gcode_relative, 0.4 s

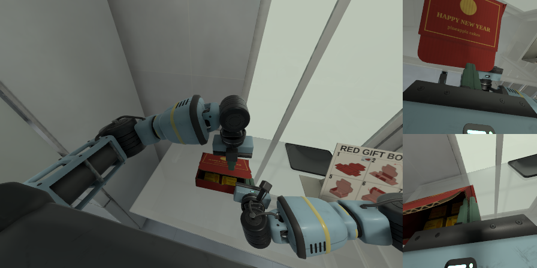R 461 -91 105, 95 1 -30, 0 -100 -3, 2. L 413 -12 214, 0 -12 -99, 3 -99 12, 0. Base. Head 14 40. Camera 118 21 595, 74 18 -65, 24 -97 0

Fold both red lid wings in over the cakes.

T1 G91 G1 X0.0 Y0.0 Z0.0 A-0.3 B0.2 C0.0 S22.2
